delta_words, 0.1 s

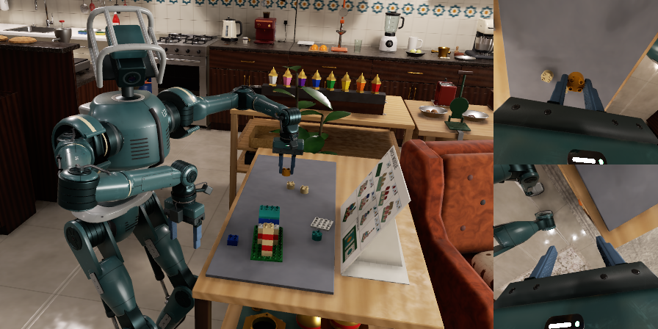R -154 725 1139, 1 100 0, 85 0 -53, 75. L 170 690 1575, 0 100 1, -99 0 12, 30. Base. Camera 811, 1 39 92, 100 -3 0

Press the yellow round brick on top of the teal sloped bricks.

R tipaway 0 L left 13 up 11 near 51 tipaway 0 close 11 B500500500
